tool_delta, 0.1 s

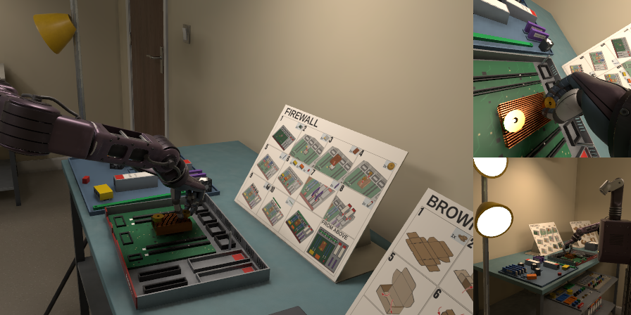R -102 500 973, 0 100 -1, 53 1 85, 17, tips 12 25 104, 20 55 105, 4 54 104, -9 35 47, -18 35 43. Base. Camera 554, 1 34 94, 100 -4 0

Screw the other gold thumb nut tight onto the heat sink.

R501499499500500518485t504525490i498485495m500489495r500500500l500500500 B500500500
